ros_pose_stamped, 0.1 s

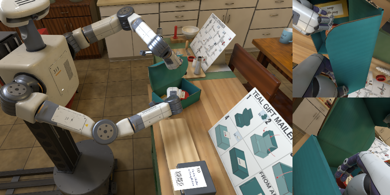R 632 128 43, 7 46 -89, -7 89 45, 16, tips 15 32 124, 24 63 125, 6 63 125, -10 40 66, -22 39 60. L 639 239 242, 34 91 -22, -29 33 90, 0, tips 15 -38 124, 23 -53 126, 6 -52 125, -10 -43 56, -22 -42 51. Base. Camera 622 -670 763, -12 74 -66, 99 13 -4
right_pose: {position: {x: 0.6318, y: 0.1280, z: 0.0434}, orientation: {x: -0.025, y: 0.971, z: 0.234, w: 0.042}}
right_gripper: {position: 0.0155}
right_thumb: {thumb_x: 0.0149, thumb_y: 0.0320, thumb_z: 0.1235}
right_index: {index_x: 0.0236, index_y: 0.0625, index_z: 0.1250}
right_middle: {middle_x: 0.0062, middle_y: 0.0626, middle_z: 0.1254}
right_ring: {ring_x: -0.0098, ring_y: 0.0402, ring_z: 0.0662}
right_little: {little_x: -0.0215, little_y: 0.0391, little_z: 0.0597}
left_pose: {position: {x: 0.6394, y: 0.2390, z: 0.2422}, orientation: {x: -0.016, y: 0.781, z: 0.580, w: 0.230}}
left_gripper: {position: 0.0000}
left_thumb: {thumb_x: 0.0147, thumb_y: -0.0384, thumb_z: 0.1243}
left_index: {index_x: 0.0232, index_y: -0.0527, index_z: 0.1257}
left_middle: {middle_x: 0.0059, middle_y: -0.0520, middle_z: 0.1245}
left_ring: {ring_x: -0.0101, ring_y: -0.0433, ring_z: 0.0559}
left_little: {little_x: -0.0220, little_y: -0.0419, little_z: 0.0513}
base: {forward: 0.0000, left: 0.0000, turn_left: 0.000}

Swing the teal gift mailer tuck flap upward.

right_pose: {position: {x: 0.6328, y: 0.1264, z: 0.0317}, orientation: {x: -0.024, y: 0.972, z: 0.230, w: 0.039}}
right_gripper: {position: 0.0338}
right_thumb: {thumb_x: 0.0150, thumb_y: 0.0140, thumb_z: 0.1259}
right_index: {index_x: 0.0237, index_y: 0.0628, index_z: 0.1253}
right_middle: {middle_x: 0.0059, middle_y: 0.0626, middle_z: 0.1254}
right_ring: {ring_x: -0.0100, ring_y: 0.0403, ring_z: 0.0656}
right_little: {little_x: -0.0213, little_y: 0.0391, little_z: 0.0600}
left_pose: {position: {x: 0.6431, y: 0.2356, z: 0.2431}, orientation: {x: -0.016, y: 0.781, z: 0.580, w: 0.230}}
left_gripper: {position: 0.0046}
left_thumb: {thumb_x: 0.0147, thumb_y: -0.0353, thumb_z: 0.1243}
left_index: {index_x: 0.0232, index_y: -0.0567, index_z: 0.1257}
left_middle: {middle_x: 0.0059, middle_y: -0.0560, middle_z: 0.1245}
left_ring: {ring_x: -0.0103, ring_y: -0.0436, ring_z: 0.0557}
left_little: {little_x: -0.0215, little_y: -0.0414, little_z: 0.0516}
base: {forward: 0.0001, left: 0.0000, turn_left: 0.000}
